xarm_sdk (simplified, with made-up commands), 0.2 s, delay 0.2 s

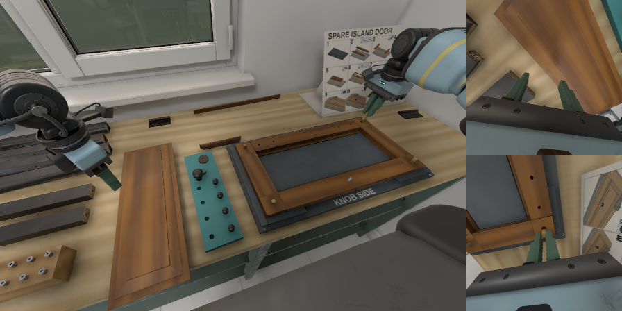R 566 -635 80, 0 0 -100, 100 0 0, 9. L 521 196 91, 0 0 -100, -78 -63 0, 60. Base. Head -17 49. Camera 204 -23 441, 63 -19 -75, -29 -96 0
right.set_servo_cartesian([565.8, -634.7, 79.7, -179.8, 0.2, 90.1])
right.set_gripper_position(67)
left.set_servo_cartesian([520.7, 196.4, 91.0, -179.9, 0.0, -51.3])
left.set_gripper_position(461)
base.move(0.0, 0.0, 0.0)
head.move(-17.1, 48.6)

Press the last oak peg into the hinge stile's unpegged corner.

right.set_servo_cartesian([567.0, -632.6, 69.2, -179.9, 0.6, 89.8])
right.set_gripper_position(0)
head.move(-17.0, 48.6)
